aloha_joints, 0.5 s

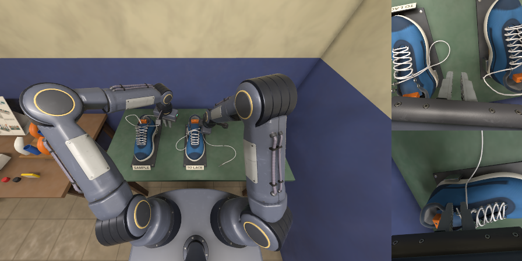R joints -38 47 -27 105 11 13 -76, 525 -44 168, 39 17 -91, -92 14 -37, 13. L joints 10 38 33 96 -49 64 30, 498 151 236, 8 6 -100, 25 96 8, 14. Torso joints 579. Base. Head 0 54. Camera 47 1 803, 59 0 -81, 0 -100 0
[0.174, 0.661, 0.573, 1.674, -0.861, 1.125, 0.515, 0.13, -0.657, 0.816, -0.466, 1.838, 0.191, 0.220, -1.334, 0.12, 0.579, 0.000, 0.000, 0.000, 0.000, 0.942]

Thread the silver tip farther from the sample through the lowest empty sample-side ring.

[0.160, 0.619, 0.604, 1.875, -1.201, 0.951, 0.156, 0.13, -0.641, 0.841, -0.452, 1.822, 0.193, 0.209, -1.335, 0.00, 0.578, 0.000, 0.000, 0.000, 0.000, 0.942]
